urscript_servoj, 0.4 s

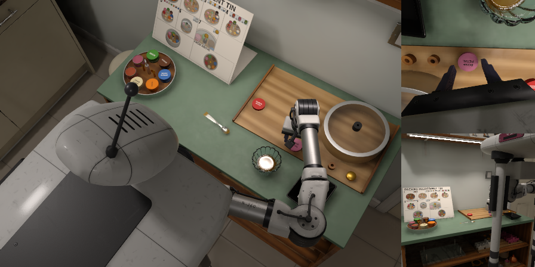R joints 81 92 -96 114 -90 84 18, 649 -181 44, -1 0 -100, -27 96 0, 59. Torso joints 636. Base. Camera 45 -337 1312, 31 32 -89, 58 -81 -9
servoj([1.4100, 1.6052, -1.6695, 1.9952, -1.5759, 1.4711, 0.3078])
rq_move(118)
set_torso([0.636])
set_base([0.000, 0.000, 0.0000])

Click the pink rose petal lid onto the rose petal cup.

servoj([1.4119, 1.5931, -1.6921, 1.9985, -1.6042, 1.4537, 0.3077])
set_base([0.000, 0.000, 0.0001])
